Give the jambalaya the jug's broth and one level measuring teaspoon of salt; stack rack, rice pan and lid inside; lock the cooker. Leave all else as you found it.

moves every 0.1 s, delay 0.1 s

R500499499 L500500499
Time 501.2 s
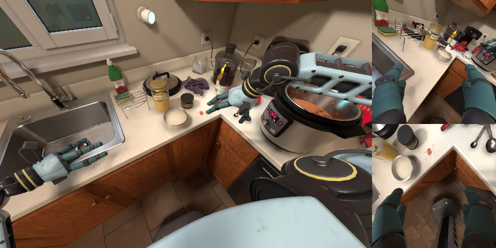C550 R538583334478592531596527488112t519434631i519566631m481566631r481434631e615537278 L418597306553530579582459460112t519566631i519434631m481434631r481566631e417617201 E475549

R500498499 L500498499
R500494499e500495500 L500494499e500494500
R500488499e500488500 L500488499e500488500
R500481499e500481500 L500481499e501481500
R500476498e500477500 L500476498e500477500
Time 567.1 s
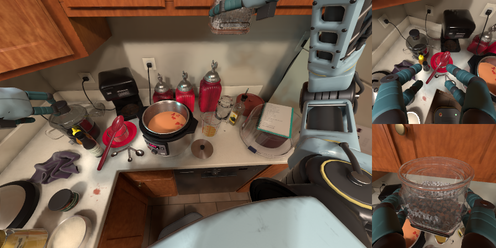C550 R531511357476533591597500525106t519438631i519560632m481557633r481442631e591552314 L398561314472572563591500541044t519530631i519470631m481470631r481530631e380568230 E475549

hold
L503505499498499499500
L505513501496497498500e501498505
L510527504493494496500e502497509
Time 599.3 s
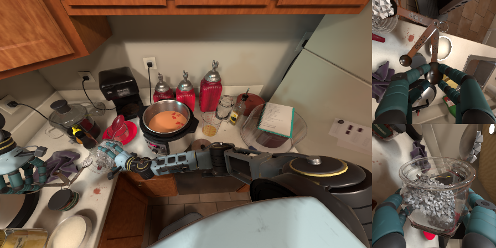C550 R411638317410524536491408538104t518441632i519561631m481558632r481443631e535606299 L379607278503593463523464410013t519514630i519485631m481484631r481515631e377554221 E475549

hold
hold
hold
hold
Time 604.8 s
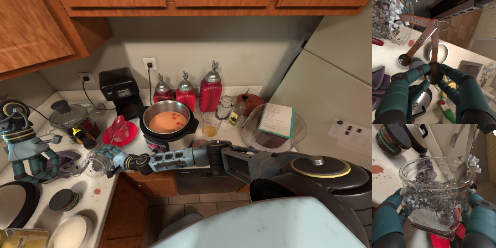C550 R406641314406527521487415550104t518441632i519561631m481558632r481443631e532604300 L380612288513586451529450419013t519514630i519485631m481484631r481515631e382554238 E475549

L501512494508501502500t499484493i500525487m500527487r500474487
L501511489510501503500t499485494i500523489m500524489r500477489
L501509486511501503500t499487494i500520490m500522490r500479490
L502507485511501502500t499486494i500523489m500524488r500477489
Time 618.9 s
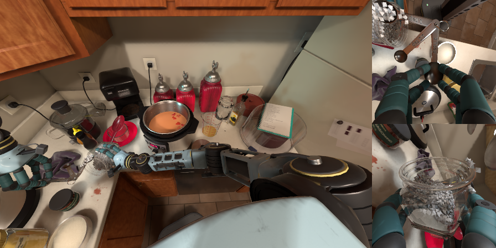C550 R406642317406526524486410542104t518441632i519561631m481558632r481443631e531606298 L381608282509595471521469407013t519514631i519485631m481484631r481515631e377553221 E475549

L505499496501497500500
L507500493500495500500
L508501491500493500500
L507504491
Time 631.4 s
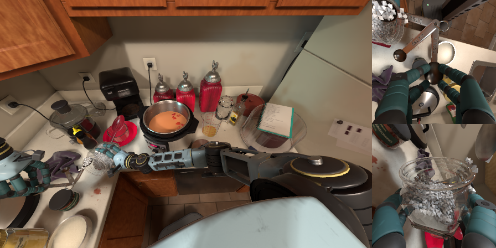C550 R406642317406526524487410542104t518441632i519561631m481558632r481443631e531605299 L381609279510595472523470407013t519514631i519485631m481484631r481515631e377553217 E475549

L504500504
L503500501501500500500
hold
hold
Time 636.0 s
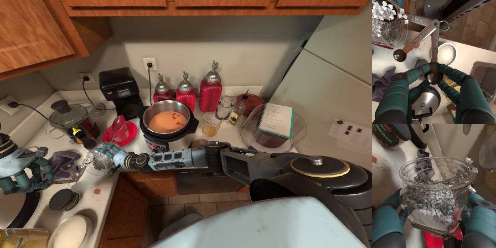C550 R406642317406526524486410542104t518441632i519561631m481558632r481443631e531605299 L382609280510596472523471407013t519514631i519485631m481484631r481515631e377553218 E475549

R505496496501500502500 L502494492499500502500
R507496494501501504500 L504495489498500502500
R510496491502503507500 L505497488497500501500
R513497491503504508500 L507499487497500500500
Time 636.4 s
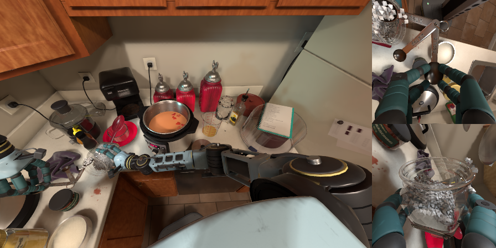C550 R407642316406522526490410542104t518441632i519561631m481558632r481443631e533608296 L382608277508595470523469408013t519514631i519485631m481484631r481515631e377553216 E475549

R514498490504505509500 L507500487497500500500
R515499490504506509500e509523459 L508501487496499500500
R516500490504507508500e508517466 L508502487496499499500
R516499490505506509500e508510477 L508502488496499499500
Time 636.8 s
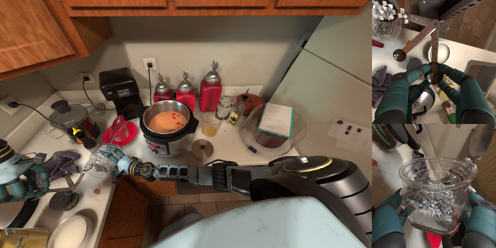C550 R411642313406512532501408539104t518441632i519561631m481558632r481443631e537616283 L384609273508594466524465409013t519514631i519485631m481484631r481515631e376553215 E475549

R515497489505506510500e506505488 L508502488496499499500
R514496487506506510500e505502497 L508502487496499499500
R514497487506506510500e503501501 L508502487496499499500
R513498488506506510500 L508502487497499499500
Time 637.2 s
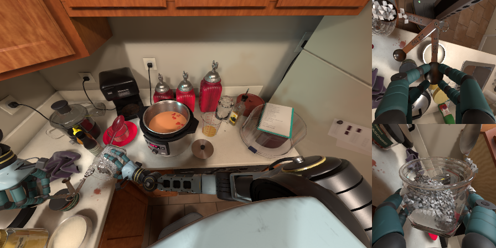C550 R415642310408502539512407534104t518441632i519561631m481558632r481443631e539618279 L386610269510592462524461411013t519514631i519485631m481484631r481515631e376554214 E475549

R511498491505505508500 L507502490497500499500
R508497493504503506500 L506501492
R505497496
hold
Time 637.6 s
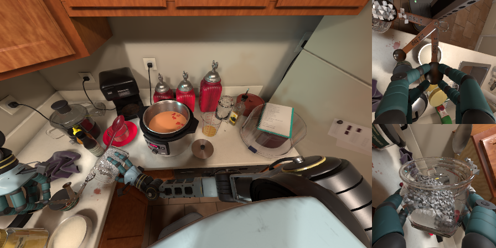C550 R418642307411492544522407528104t518441632i519561631m481558632r481443631e539618279 L387611266510591459524458412013t519514631i519485631m481484631r481515631e376554212 E475549

hold
hold
hold
hold
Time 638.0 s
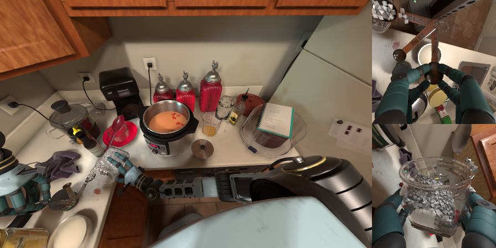C550 R419642307411492544522407528104t518441632i519561631m481558632r481443631e539618279 L387611266511591459524458413013t519514631i519485631m481484631r481515631e376554212 E475549

hold
hold
hold
hold
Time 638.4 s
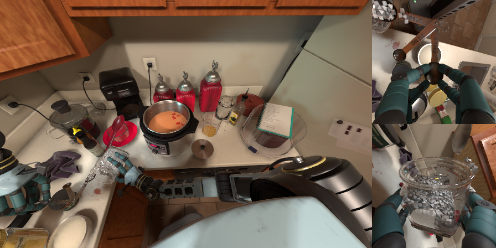C550 R419642307411492544522407528104t518441632i519561631m481558632r481443631e539618279 L387611266511591459524458413013t519514631i519485631m481484631r481515631e376554212 E475549

hold
hold
hold
hold
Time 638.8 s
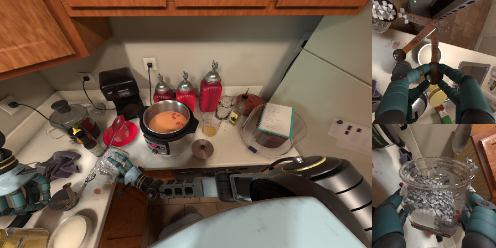C550 R419642307411492544522407528104t518441632i519561631m481558632r481443631e539618279 L387611266511591459524458413013t519514631i519485631m481484631r481515631e376554212 E475549

L503499500500499501500
L503500502500498501500
L504501506
L505502509501498501500
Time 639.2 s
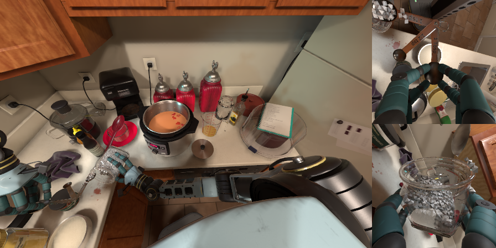C550 R419642307411492544522407528104t518441632i519561631m481558632r481443631e539618279 L388611267511591459526458413013t519514631i519485631m481484631r481515631e376554213 E475549

L505503512
L505503512
L505503512
L504503512
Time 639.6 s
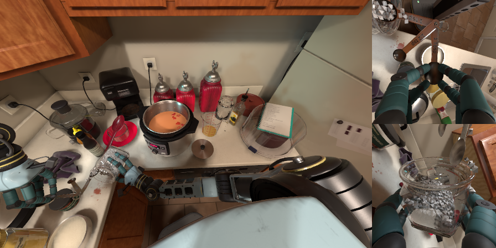C550 R419642307411492544522407528104t518441632i519561631m481558632r481443631e539618279 L389613272510591460527458413013t519514631i519485631m481484631r481515631e376555218 E475549

L503503513
L503502513
R502497499 L504502512500500500500
L505503511
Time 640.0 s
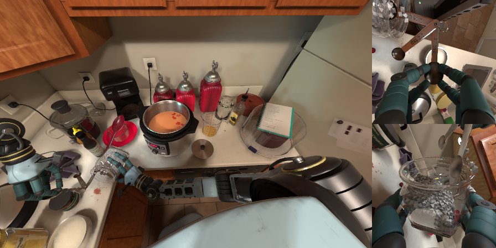C550 R419642307411492544522407528104t518441632i519561631m481558632r481443631e539618279 L389614277511591460527458413013t519514631i519485631m481484631r481515631e377555223 E475549

L507503510
L508503509
L509503508
L509503506501500500500
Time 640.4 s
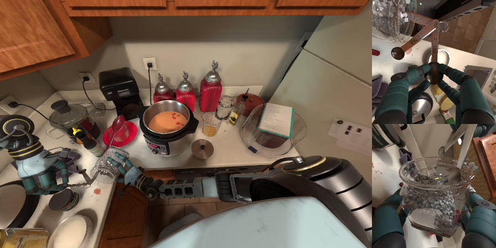C550 R419642307411492544522407528104t518441632i519561631m481558632r481443631e539618279 L391616280511591459527458413013t519514631i519485631m481484631r481515631e378556227 E475549

L507505501502500500500
L505506496503500501500
L502507492504500501500
L501507490505500501500
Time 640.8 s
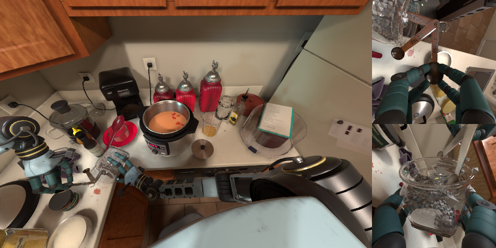C550 R419642307411492544522407528104t518441632i519561631m481558632r481443631e539618278 L392618280510592462527461412013t519514631i519485631m481484631r481515631e378557225 E475549

L501506486506500501500
L501505483507500502500
L500503478507501502500
L499501476507501502500
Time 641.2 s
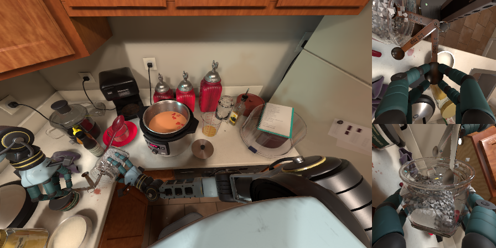C550 R419642307411492544522407528104t518441632i519561631m481558632r481443631e539618279 L392621275508595469528468409013t519514631i519485631m481484631r481515631e376557217 E475549

L499499474507500502500
L500498474507500501500
L501498478506500501500
L501498483
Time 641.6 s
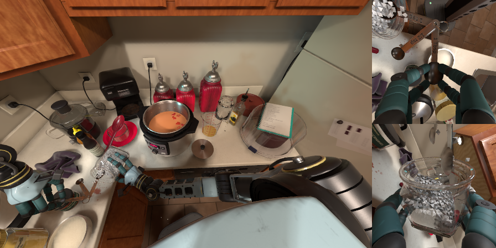C550 R419642307411492544522407528104t518441632i519561631m481558632r481443631e539618279 L391621267506597478528477407013t519514631i519485631m481484631r481515631e376556204 E475549

L502498491502500500500
L502498496
L502498498500500500500
hold
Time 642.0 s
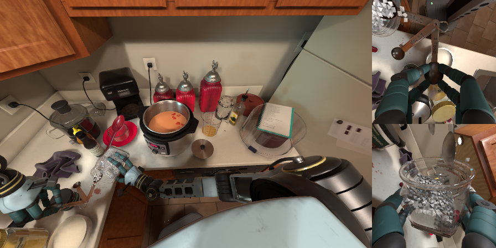C550 R419642307411492544522407528104t518441632i519561631m481558632r481443631e539618279 L391620265506598479528479406013t519514631i519485631m481484631r481515631e377556201 E475549

hold
L502499499
L502499499
hold
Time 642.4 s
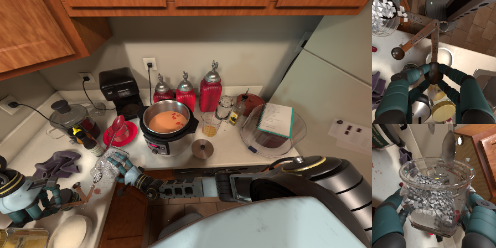C550 R419642307411492544522407528104t518441632i519561631m481558632r481443631e539618279 L391620265506598479528478406013t519514631i519485631m481484631r481515631e377556201 E475549

hold
hold
hold
hold
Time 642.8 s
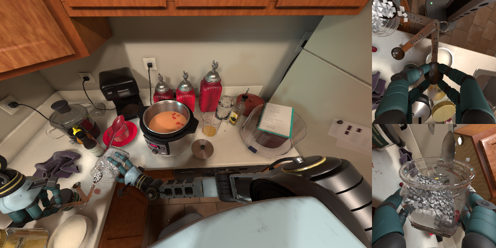C550 R419642307411492544522407528104t518441632i519561631m481558632r481443631e539618279 L391620265506598479528478406013t519514631i519485631m481484631r481515631e377556201 E475549

hold
hold
hold
hold
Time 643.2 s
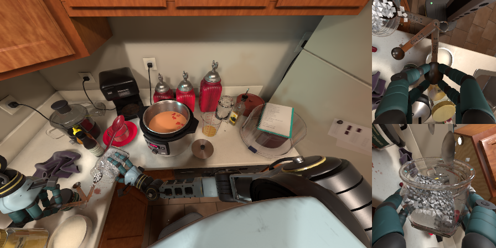C550 R419642307411492544522407528104t518441632i519561631m481558632r481443631e539618279 L391620265506598479528478406013t519514631i519485631m481484631r481515631e377556201 E475549

hold
hold
hold
hold
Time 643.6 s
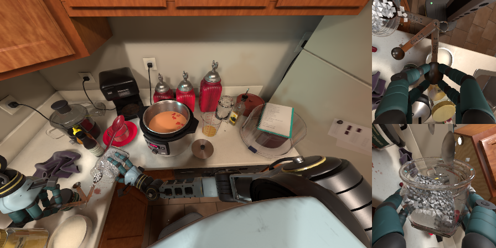C550 R419642307411492544522407528104t518441632i519561631m481558632r481443631e539618279 L391620265506598479528478406013t519514631i519485631m481484631r481515631e377556201 E475549

hold
hold
hold
hold
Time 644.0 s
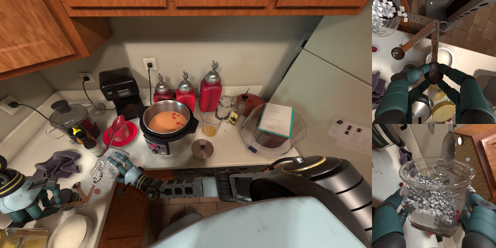C550 R419642307411492544522407528104t518441632i519561631m481558632r481443631e539618279 L391620265506598479528478406013t519514631i519485631m481484631r481515631e377556201 E475549

hold
hold
hold
hold
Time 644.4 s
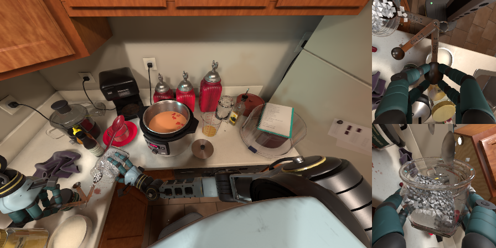C550 R419642307411492544522407528104t518441632i519561631m481558632r481443631e539618279 L391620265506598479528478406013t519514631i519485631m481484631r481515631e377556201 E475549

hold
hold
hold
hold
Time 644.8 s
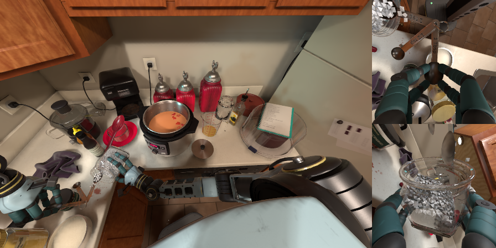C550 R419642307411492544522407528104t518441632i519561631m481558632r481443631e539618279 L391620265506598479528478406013t519514631i519485631m481484631r481515631e377556201 E475549

hold
hold
hold
hold
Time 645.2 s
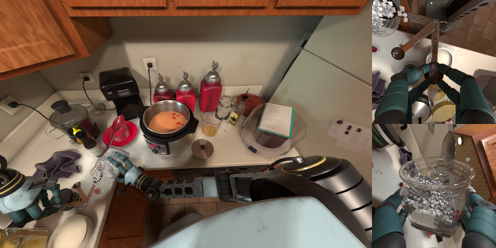C550 R419642307411492544522407528104t518441632i519561631m481558632r481443631e539618279 L391620265506598479528478406013t519514631i519485631m481484631r481515631e377556201 E475549

hold
hold
hold
hold
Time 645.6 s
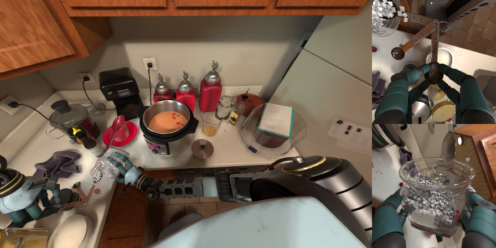C550 R419642307411492544522407528104t518441632i519561631m481558632r481443631e539618279 L391620265506598479528478406013t519514631i519485631m481484631r481515631e377556201 E475549

hold
hold
hold
hold
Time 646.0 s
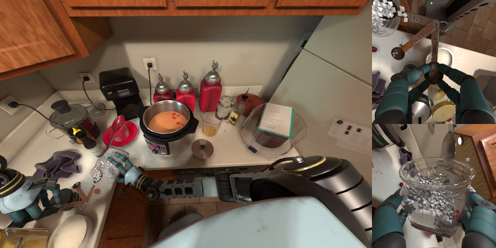C550 R419642307411492544522407528104t518441632i519561631m481558632r481443631e539618279 L391620265506598479528478406013t519514631i519485631m481484631r481515631e377556201 E475549

hold
hold
hold
hold
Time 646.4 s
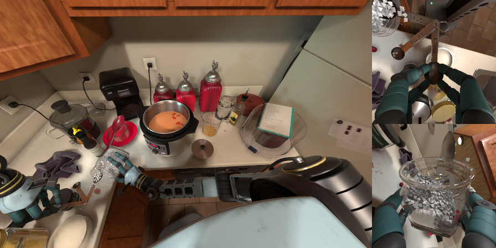C550 R419642307411492544522407528104t518441632i519561631m481558632r481443631e539618279 L391620265506598479528478406013t519514631i519485631m481484631r481515631e377556201 E475549

hold
hold
hold
hold
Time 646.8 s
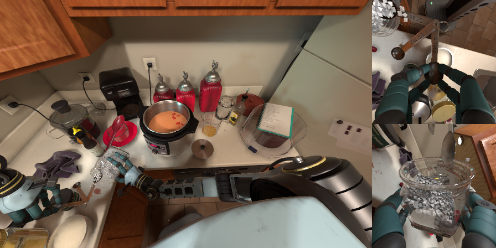C550 R419642307411492544522407528104t518441632i519561631m481558632r481443631e539618279 L391620265506598479528478406013t519514631i519485631m481484631r481515631e377556201 E475549

hold
hold
hold
hold
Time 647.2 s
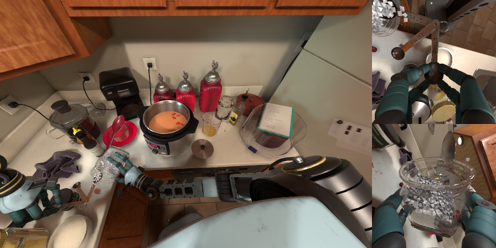C550 R419642307411492544522407528104t518441632i519561631m481558632r481443631e539618279 L391620265506598479528478406013t519514631i519485631m481484631r481515631e377556201 E475549

hold
hold
hold
hold
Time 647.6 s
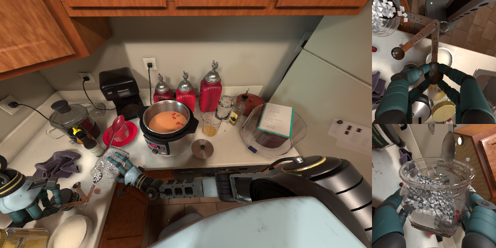C550 R419642307411492544522407528104t518441632i519561631m481558632r481443631e539618279 L391620265506598479528478406013t519514631i519485631m481484631r481515631e377556201 E475549

hold
hold
hold
hold
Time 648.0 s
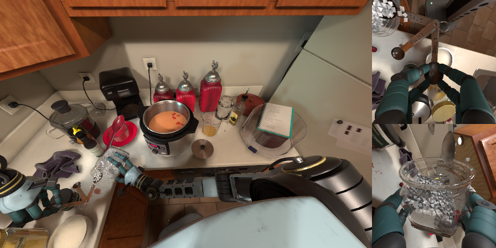C550 R419642307411492544522407528104t518441632i519561631m481558632r481443631e539618279 L391620265506598479528478406013t519514631i519485631m481484631r481515631e377556201 E475549

hold
hold
hold
hold
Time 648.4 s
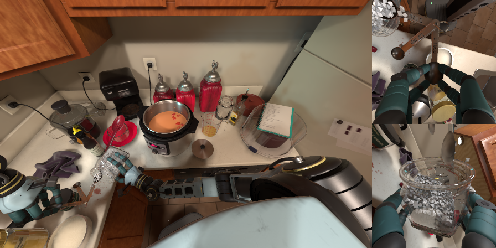C550 R419642307411492544522407528104t518441632i519561631m481558632r481443631e539618279 L391620265506598479528478406013t519514631i519485631m481484631r481515631e377556201 E475549

hold
hold
hold
hold
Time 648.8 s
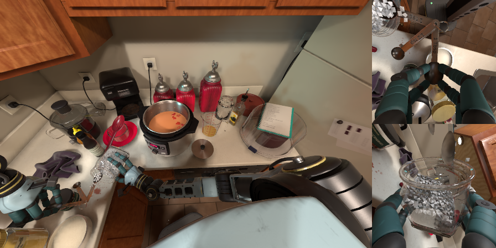C550 R419642307411492544522407528104t518441632i519561631m481558632r481443631e539618279 L391620265506598479528478406013t519514631i519485631m481484631r481515631e377556201 E475549

hold
hold
hold
hold
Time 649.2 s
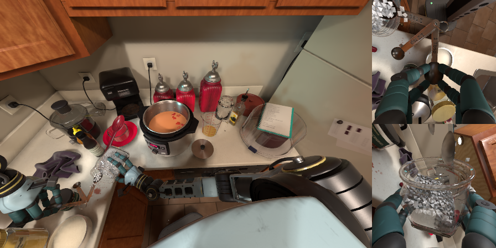C550 R419642307411492544522407528104t518441632i519561631m481558632r481443631e539618279 L391620265506598479528478406013t519514631i519485631m481484631r481515631e377556201 E475549

hold
hold
hold
hold
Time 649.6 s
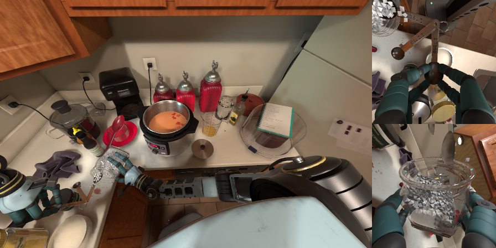C550 R419642307411492544522407528104t518441632i519561631m481558632r481443631e539618279 L391620265506598479528478406013t519514631i519485631m481484631r481515631e377556201 E475549

hold
hold
hold
hold
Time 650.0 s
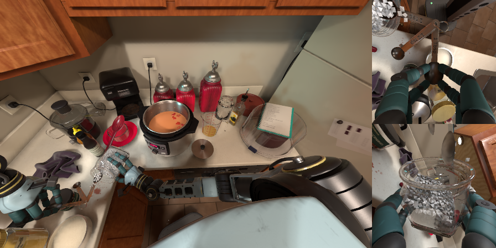C550 R419642307411492544522407528104t518441632i519561631m481558632r481443631e539618279 L391620265506598479528478406013t519514631i519485631m481484631r481515631e377556201 E475549

hold
hold
hold
hold
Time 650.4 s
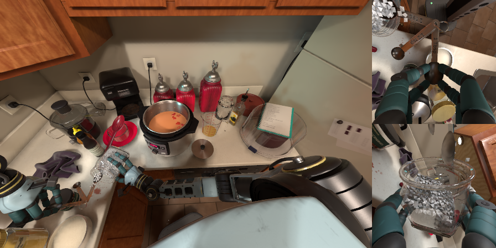C550 R419642307411492544522407528104t518441632i519561631m481558632r481443631e539618279 L391620265506598479528478406013t519514631i519485631m481484631r481515631e377556201 E475549

hold
hold
hold
hold
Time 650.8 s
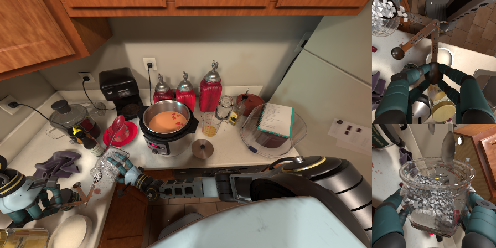C550 R419642307411492544522407528104t518441632i519561631m481558632r481443631e539618279 L391620265506598479528478406013t519514631i519485631m481484631r481515631e377556201 E475549

hold
R504498499499500501500 L506499499500499500500
R507500499496500500500 L511498500499497500500
R513503499492499500500 L519498502499494500500
